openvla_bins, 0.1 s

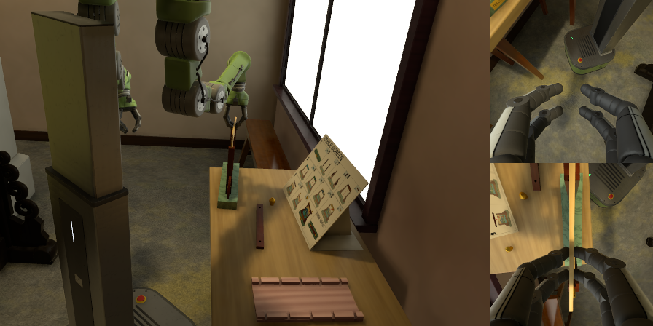R -42 -156 1616, -8 90 43, -100 -8 -2, 0, tips 18 -7 146, 18 9 146, -18 8 146, -18 -8 146. L -526 -154 1808, 19 98 -3, -87 15 -47, 24, tips 19 20 146, 18 -20 147, -18 -20 146, -18 20 147. Base. Camera 842, 8 -90 -43

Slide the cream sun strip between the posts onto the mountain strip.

127 132 129 127 127 127 0 128 128 128 128 128 128 128 128 128 128 128 128 128 128 128 128 128 128 48 128 128 128 128 128 128 128 128 128 128 128 128 128 128 128
